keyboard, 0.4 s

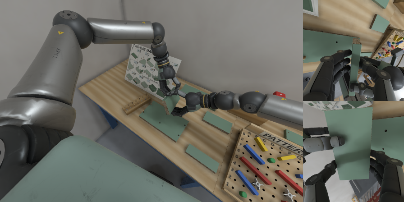R 103 449 358, -79 50 35, 35 84 -41, 75, tips 0 -48 145, 23 45 147, 0 44 147, -23 44 146. L 112 442 424, 34 84 -42, 80 -49 -35, 18, tips 0 21 145, 23 -13 147, 0 -15 147, -23 -13 147. Base. Camera 637, 0 77 64, 100 0 0

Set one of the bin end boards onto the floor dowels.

R> x15 L> x18 thumb 0 -14 -6 index 0 7 -3 middle 0 7 -3 ring 0 8 -3
